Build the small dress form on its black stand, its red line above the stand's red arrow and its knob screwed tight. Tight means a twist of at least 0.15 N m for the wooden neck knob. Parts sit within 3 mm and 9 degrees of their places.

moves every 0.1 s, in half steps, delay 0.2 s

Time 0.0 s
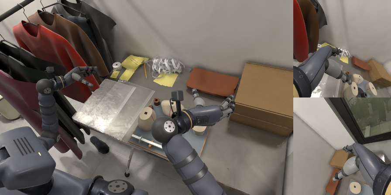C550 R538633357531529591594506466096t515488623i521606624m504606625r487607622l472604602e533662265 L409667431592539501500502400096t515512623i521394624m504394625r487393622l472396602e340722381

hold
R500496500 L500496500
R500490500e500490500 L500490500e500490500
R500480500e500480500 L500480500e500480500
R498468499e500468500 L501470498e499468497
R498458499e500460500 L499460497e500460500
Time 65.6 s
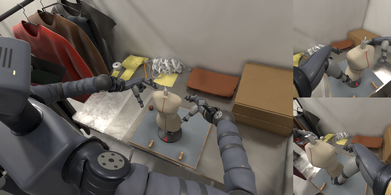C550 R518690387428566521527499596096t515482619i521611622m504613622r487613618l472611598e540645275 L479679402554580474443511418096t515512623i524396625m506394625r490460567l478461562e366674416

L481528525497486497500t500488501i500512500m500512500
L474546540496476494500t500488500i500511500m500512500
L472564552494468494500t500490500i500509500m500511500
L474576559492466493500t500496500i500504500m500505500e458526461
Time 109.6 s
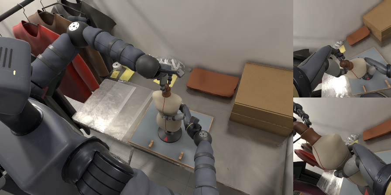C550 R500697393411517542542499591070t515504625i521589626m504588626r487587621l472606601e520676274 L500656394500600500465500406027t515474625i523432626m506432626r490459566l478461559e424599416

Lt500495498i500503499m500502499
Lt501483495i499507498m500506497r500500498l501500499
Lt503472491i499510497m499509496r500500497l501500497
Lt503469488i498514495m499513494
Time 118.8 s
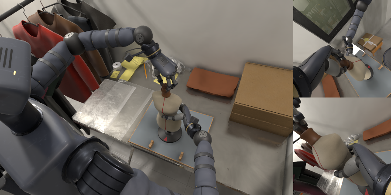C550 R500697393411517542542499591070t515504625i521589626m504588625r487586621l472606601e520676273 L499656394499600500447500585019t515471624i524436625m505437625r490457556l478458551e413619427

L499498497500534500500
hold
hold
Lt502480493i498511496m501510496
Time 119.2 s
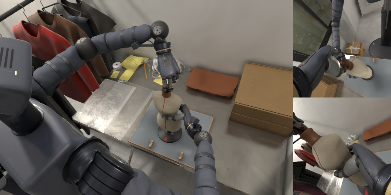C550 R500697393411517542542499591070t515504625i521589626m504588625r487586621l472606601e520676273 L500656394499600499479501598019t514470624i524436625m505437625r490457556l478458551e421620421

Lt501482495i498510497m501508497
Rt501520499
L500496500
L500498500
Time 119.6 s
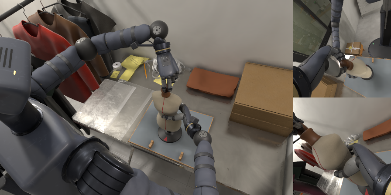C550 R500697393411517542542499591070t515504625i521589626m504588625r487586621l472606601e520676274 L500656394499600499478500598020t514471624i524436625m506436625r490457556l478458551e421620421

L500498500
hold
hold
L500498500500496500500t501488497i499506498m500505498
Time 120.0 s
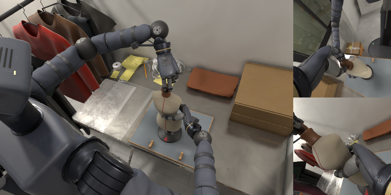C550 R500697393411517542542499591070t515504624i521589626m504588625r487586621l472606601e520676274 L500656394499600500478500598020t514471624i524436625m506436625r490457556l478458551e421620421

L500496500500492500500t500498500i500501500m500501500
L498496499501484498500t500501500i500499500m500499500
L498496499501470498500t500502500i500497500m500498500e474492521
L498498499500438500500t501503500i500496500m500496500
L500500500500408500500t501505500i500494500m500494500r500501501l500501501
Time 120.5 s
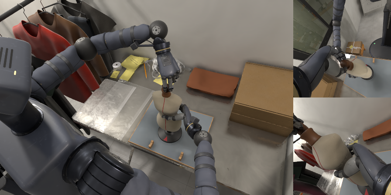C550 R500697393411517542542499591070t515504624i521589626m504588625r487586621l472606601e520676274 L500656394500600500470500595024t514473625i525434625m506435626r490457556l478458551e418619423

L498500499500402500500i499496500r500501502e429462536
L498498499500408500500r500502506l501502505
L500498500498412499500r500501504l501501504e461432510
L501500498498416499500r500502507
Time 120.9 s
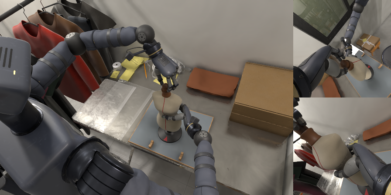C550 R500697393411517542542499591070t515504624i521589626m504588625r487586621l472606601e520676274 L500656394499600500420499560034t515478625i524429625m506429625r490458557l478459552e405612430

L499500497500418500500l501501503e496448492
L499500497500414500500r500501504e513488492
L500500500500406500500l500501503e533520490
L502500501500400500500r500500501
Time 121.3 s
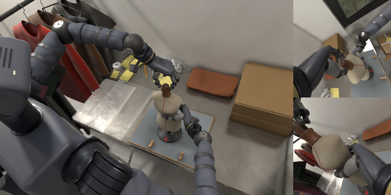C550 R500697393411517542542499591070t515504624i521589626m504588625r487586621l472606601e520676274 L500656394499600500400499503035t515479625i524429625m506429625r490460564l479461557e404602430

L502500501500394500500t500499500
L503498499500390500500
L501498498500388500500e581476438
L500500500502412501500e565474443
